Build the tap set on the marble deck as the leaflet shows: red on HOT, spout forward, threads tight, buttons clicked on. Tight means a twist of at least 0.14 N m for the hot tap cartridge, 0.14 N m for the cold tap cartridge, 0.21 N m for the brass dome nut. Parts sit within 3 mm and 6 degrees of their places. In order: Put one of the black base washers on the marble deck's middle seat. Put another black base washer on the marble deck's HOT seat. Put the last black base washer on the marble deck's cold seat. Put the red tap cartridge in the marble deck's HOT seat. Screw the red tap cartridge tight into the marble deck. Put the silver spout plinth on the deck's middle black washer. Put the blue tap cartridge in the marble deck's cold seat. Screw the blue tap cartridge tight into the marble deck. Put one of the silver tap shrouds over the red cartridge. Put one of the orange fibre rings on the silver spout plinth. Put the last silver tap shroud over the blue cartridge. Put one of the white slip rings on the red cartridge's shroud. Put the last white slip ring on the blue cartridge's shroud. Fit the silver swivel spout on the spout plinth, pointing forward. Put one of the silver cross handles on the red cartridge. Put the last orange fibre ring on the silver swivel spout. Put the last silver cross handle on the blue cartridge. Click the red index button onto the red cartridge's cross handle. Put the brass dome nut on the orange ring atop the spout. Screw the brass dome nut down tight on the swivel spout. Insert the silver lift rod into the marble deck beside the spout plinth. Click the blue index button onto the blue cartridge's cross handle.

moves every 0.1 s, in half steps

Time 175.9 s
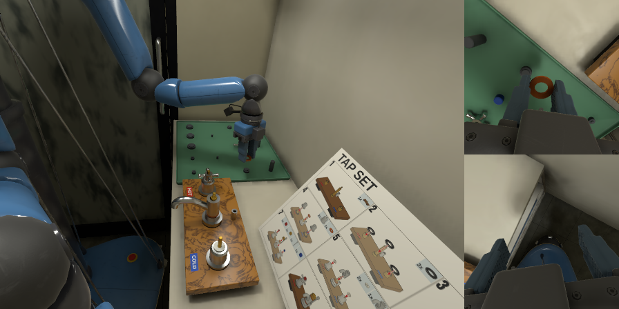C533 R473598259519597484434500425094e406567319 L519606404505600494424500435030e438560422

L466462417
L463472412
L464476410498500499500
L464476410
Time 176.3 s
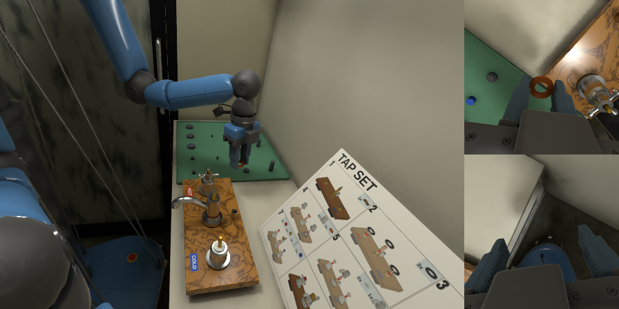C533 R473598259519597484434500425094e406567319 L511600385506600494424501435030e435561416

L463476412
L463474412
L464476410
L464476410
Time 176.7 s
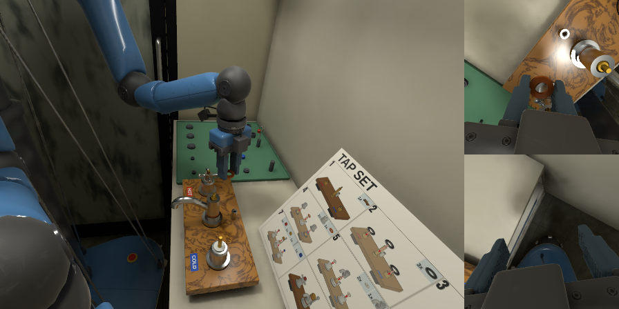C533 R473598259519597484434500425094e406567319 L503595367506600494424501435030e434560409

L465476415
L467478420
L474492438
L482506461
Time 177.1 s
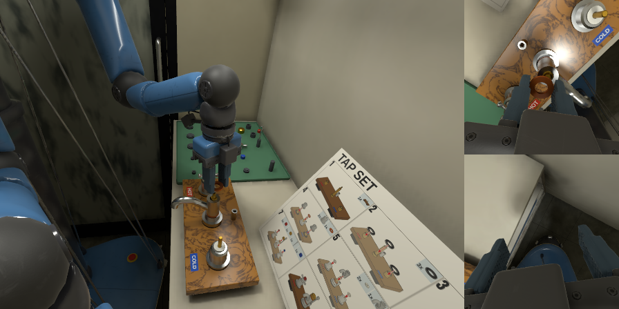C533 R473598259519597484434500425094e406567319 L496592349506600494424500435030e434558402

L492506483
L499502496
hold
hold
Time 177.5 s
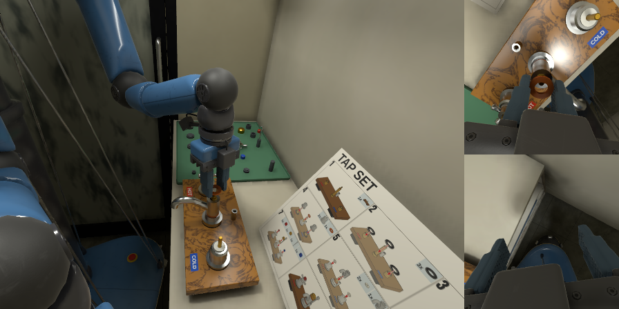C533 R473598259519597484434500425094e406567319 L495592348505600494424500435030e434557401

L500514500
L500526500
L500526500
L499518502500498500513
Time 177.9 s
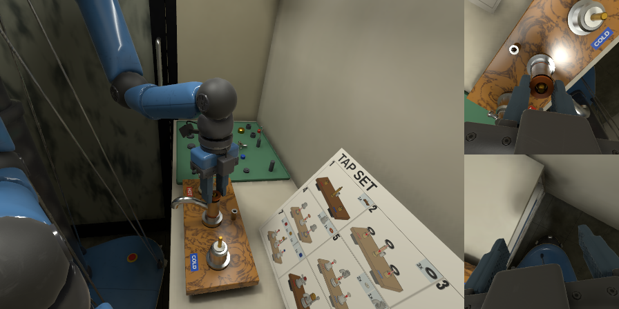C533 R473598259519597484434500425094e406567319 L495597348505600494424500435030e433558401

L499510502
L500502500500500500500
L500500500
hold
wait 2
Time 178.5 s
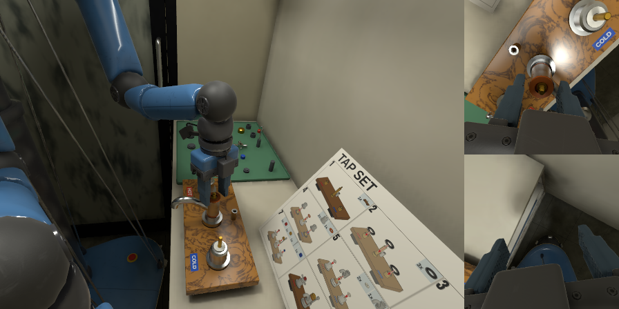C533 R473598259519597484434500425094e406567319 L496598348505600494425500434043e433558402

L499476502
L500454506
L508450529499492498500
L512462558499484498528
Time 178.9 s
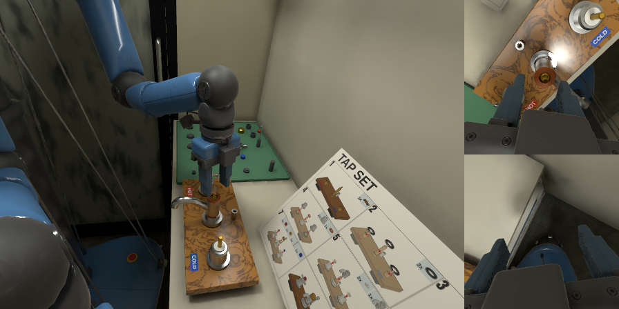C533 R473598259519597484434500425094e406567319 L496590351506600494426500432043e434558402

L516490580500480500500
L519516591501478502500
L520528595501476502500
L518528595501476502500
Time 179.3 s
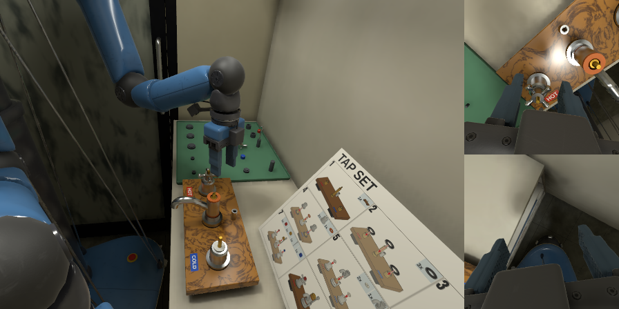C533 R473598259519597484434500425094e406567319 L500592370506600494439500421055e431561411

L519528593503476503500
L521526594504476501500
L518526595502476501500
L518526595501476502500
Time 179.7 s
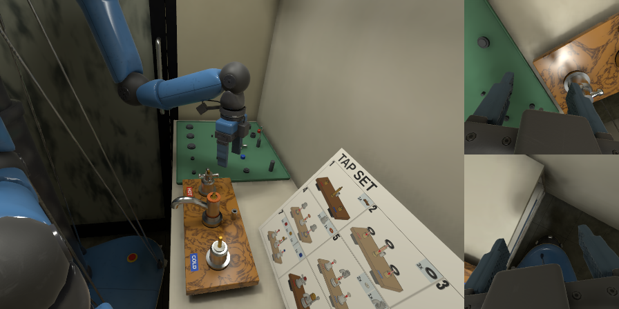C533 R473598259519597484434501425094e406567319 L505598391506600497454500411071e429563418

L518528595501476502500
L521528594501476502500
L519526593503476503500
L521524594504476501500
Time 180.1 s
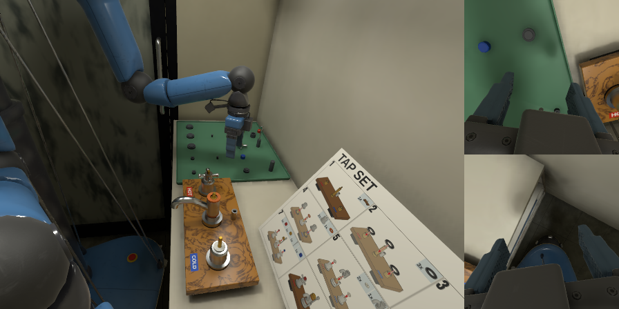C533 R473598259519597484434500425094e406567319 L509604412503600498472499404071e430563424

L521526594502476501500
L518526595501476502500
L518526595501476502500
L519526593501478502500
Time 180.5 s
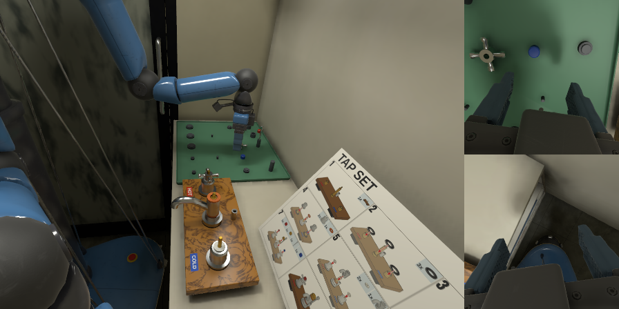C533 R473598259519597484434500425094e406567319 L513610434502600499490500400071e433562429

L517526590501478502500
L517526584502478501500
L513526562500484500500
L508524536500490500500
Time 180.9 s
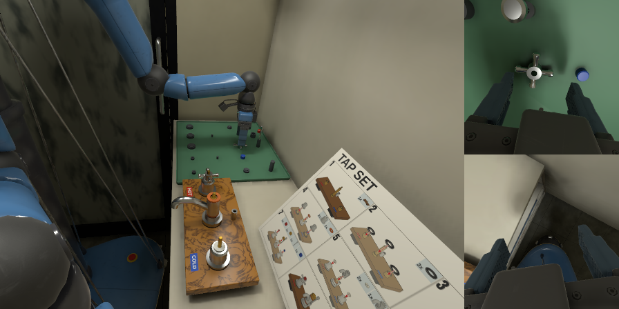C533 R473598259519597484434500425094e406567319 L516616450500600500505500400071e438559435

L502516515
hold
hold
hold
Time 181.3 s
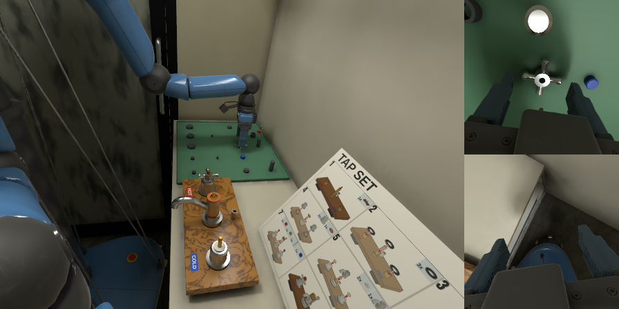C533 R473598259519597484434500425094e406567319 L517618453500600500507500400071e439559436

hold
hold
L502516501500502500500
L500530500500504500500
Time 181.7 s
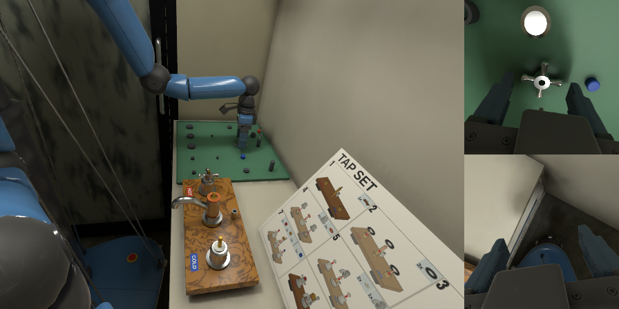C533 R473598259519597484434500425094e406567319 L517620453500600500507500400071e439559436

L500534500
L500528500500500500477
L500516500
hold
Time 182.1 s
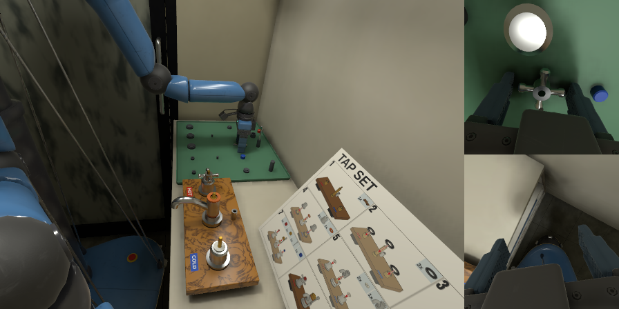C533 R473598259519597484434500425094e406567319 L517626453500600500506500400071e440559436

L500500500500498500500
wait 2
L500498500
hold
L498494499
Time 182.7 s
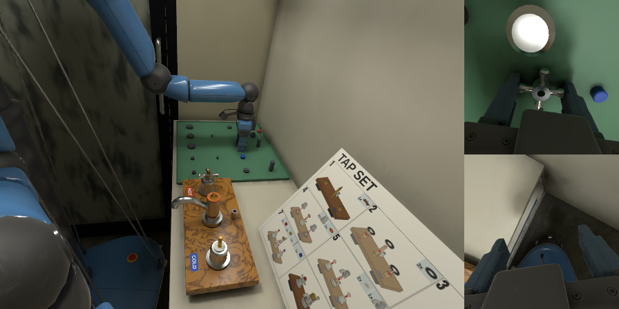C533 R473598259519597484434500425094e406567319 L517626453500600500507500400057e440559436

L498476499
L499456498
L499436489500504500500
L497426474500508500500
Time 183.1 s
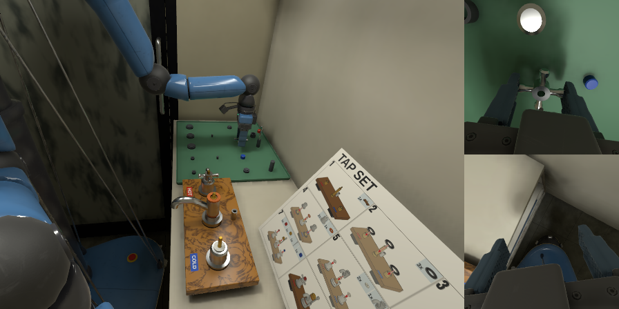C533 R473598259519597484434500425094e406567319 L517619453500600500506500400057e439559435

L493430452500516500500
L491444431499522502500
L490462414499526502500
L489476403500530500500
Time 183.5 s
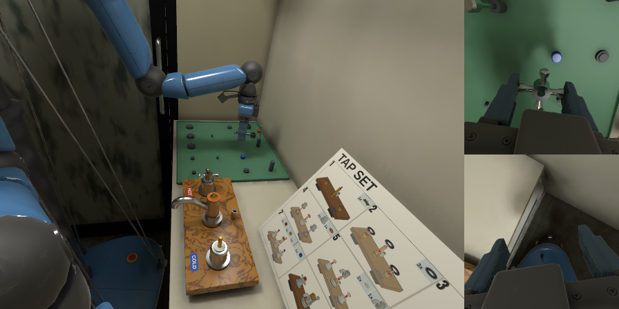C533 R473598259519597484434500425094e406567319 L515604438500600500490500401057e437560431

L485482400500532500500
L485484400499532502500
L487484400499532502500
L489484401498530499500
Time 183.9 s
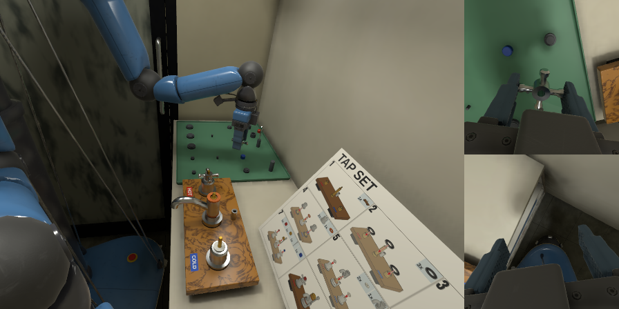C533 R473598259519597484434500425094e406567319 L513601418500600501469501405057e435561424

L487484400498530499500
L487482400500532500500
L487482400500532500500
L487484400498532501500
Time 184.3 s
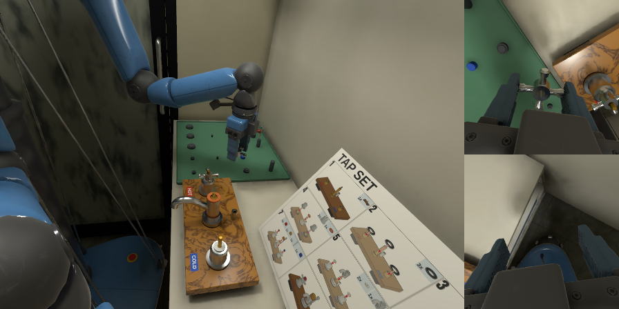C533 R473598259519597484434500425094e406567319 L510597396500600501447501415057e436560416

L487484400498530501500
L487482400500530500500
L487482400500532500500
L487482400498532499500
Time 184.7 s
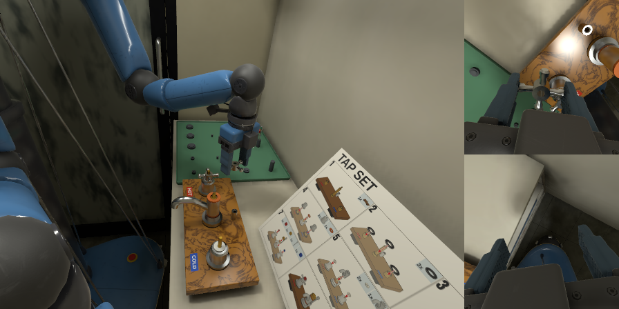C533 R473598259519597484434500425094e406567319 L507593371500600501426500433057e439557407

L487482400498530499500
L487482400500530500500
L487482400500532500500
L487482400498532499500
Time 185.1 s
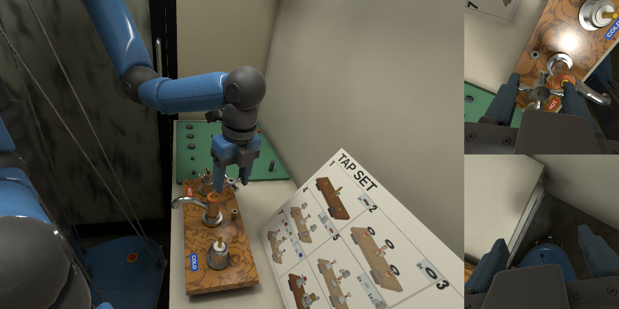C533 R473598259519597484434500425094e406567319 L504590349500600501412500453057e443551396

L487482400498530499500
L489486403498530499500
L490506414498528499500
L489526430500522500500
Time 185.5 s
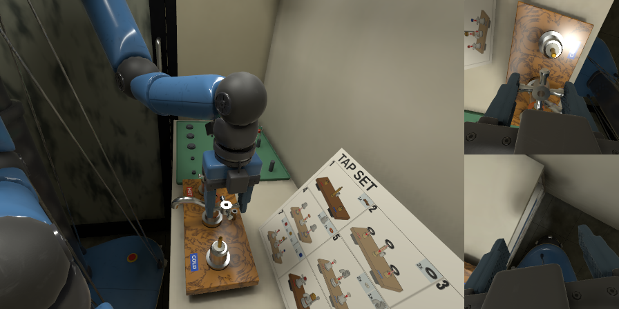C533 R473598259519597484434500425094e406567319 L502588327500600500403500474057e446543383

L493538458500514500500
L499540483
L501526498
L499508502498500499500
